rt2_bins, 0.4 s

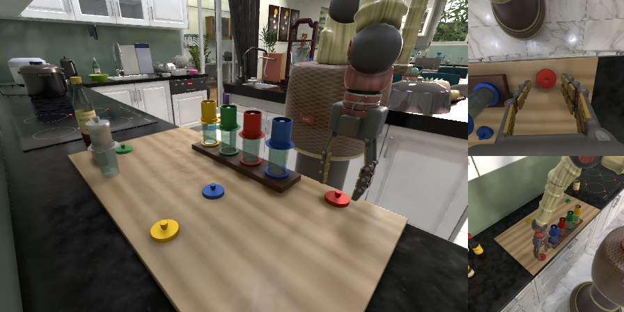R 469 262 63, 0 0 -100, -3 100 0, 69. Camera 952 423 341, -61 -66 -43, -74 67 1

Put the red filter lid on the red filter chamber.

0 128 128 119 128 128 128 121
